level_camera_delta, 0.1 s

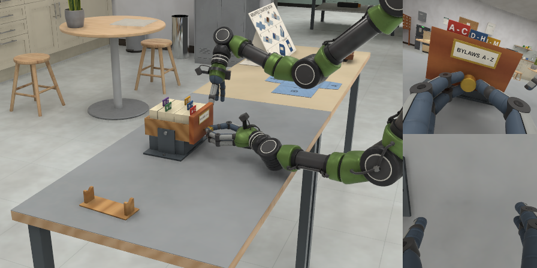R 49 619 1821, -8 100 2, 25 0 97, 126, tips 0 -79 143, 12 78 145, -12 77 145. L 33 617 1556, -91 0 41, 40 -19 90, 15, tips 0 16 144, 12 -17 146, -12 -15 145. Base. Camera 691, 0 37 93, 100 0 0

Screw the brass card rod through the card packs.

R500500500500500500500t500499500i500501500m500500500 L500500500483500507485t500494498i500505498m500503499 B500500500
